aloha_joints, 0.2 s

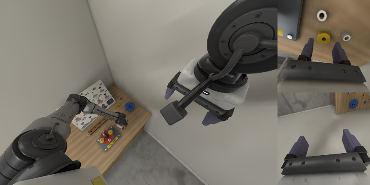R joints 133 14 -100 103 -49 83 -97, 379 27 742, 0 0 -100, 0 100 0, 94. L joints 24 51 -82 92 40 -51 -18, 297 315 50, 0 0 -100, 96 26 0, 52. Torso joints 703. Base. Camera 213 47 960, 41 37 -83, 67 -74 0
[0.422, 0.886, -1.439, 1.606, 0.700, -0.896, -0.312, 0.55, 2.327, 0.239, -1.747, 1.792, -0.848, 1.456, -1.700, 1.00, 0.703, 0.000, 0.000, 0.000]

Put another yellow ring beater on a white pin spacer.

[0.415, 0.868, -1.441, 1.574, 0.696, -0.880, -0.316, 0.55, 2.327, 0.240, -1.747, 1.793, -0.847, 1.456, -1.700, 1.00, 0.703, 0.000, 0.000, 0.000]
